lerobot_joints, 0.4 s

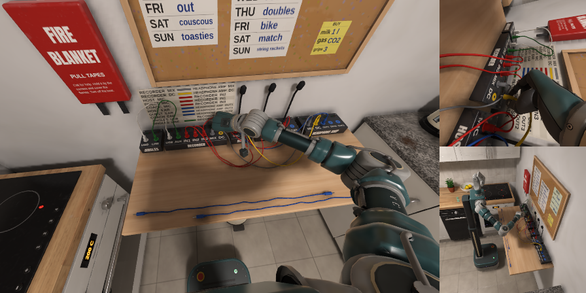R joints 56 47 -69 101 49 -33 -33, 634 -79 1023, 68 -8 -73, 19 98 8, 1, tips 15 35 125, 16 57 126, 7 45 63, -10 42 56, -22 42 51. Torso joints 813. Base. Head -7 52. Camera 129 -13 1528, 61 -7 -79, -12 -99 0
{"j1.pos": 55.7, "j2.pos": 46.6, "j3.pos": -68.8, "j4.pos": 100.8, "j5.pos": 49.0, "j6.pos": -33.5, "j7.pos": -33.0, "grip.pos": 1, "thumb_x.pos": 15.1, "thumb_y.pos": 35.1, "thumb_z.pos": 124.6, "index_x.pos": 16.0, "index_y.pos": 56.7, "index_z.pos": 125.6, "middle_x.pos": 6.5, "middle_y.pos": 44.7, "middle_z.pos": 63.4, "ring_x.pos": -10.4, "ring_y.pos": 42.4, "ring_z.pos": 55.8, "little_x.pos": -22.1, "little_y.pos": 42.2, "little_z.pos": 50.7, "t1.pos": 812.8, "forward.pos": 0.0, "left.pos": 0.0, "turn_left.pos": 0.0, "pan.pos": -6.9, "tilt.pos": 51.6}

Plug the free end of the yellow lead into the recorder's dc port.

{"j1.pos": 58.0, "j2.pos": 46.1, "j3.pos": -71.4, "j4.pos": 99.7, "j5.pos": 50.1, "j6.pos": -33.7, "j7.pos": -39.0, "grip.pos": 0, "thumb_x.pos": 16.0, "thumb_y.pos": 48.0, "thumb_z.pos": 120.7, "index_x.pos": 18.1, "index_y.pos": 44.0, "index_z.pos": 121.1, "middle_x.pos": 6.5, "middle_y.pos": 44.1, "middle_z.pos": 64.0, "ring_x.pos": -10.2, "ring_y.pos": 42.2, "ring_z.pos": 56.3, "little_x.pos": -21.6, "little_y.pos": 42.2, "little_z.pos": 50.5, "t1.pos": 812.8, "forward.pos": 0.0, "left.pos": 0.0, "turn_left.pos": 0.0, "pan.pos": -6.9, "tilt.pos": 51.6}
